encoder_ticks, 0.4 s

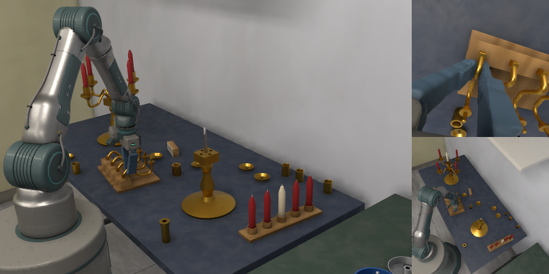R joints -32 36 115 4 32 40, 433 259 60, -6 1 -100, 20 98 0, 9. Torso joints 125. Base. Camera -338 -1149 841, 58 72 -39, 77 -64 -5
1688,2456,3356,2093,2407,2499,9,125,0,0,2048

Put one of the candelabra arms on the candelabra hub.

1689,2437,3357,2090,2425,2499,0,125,0,0,2048
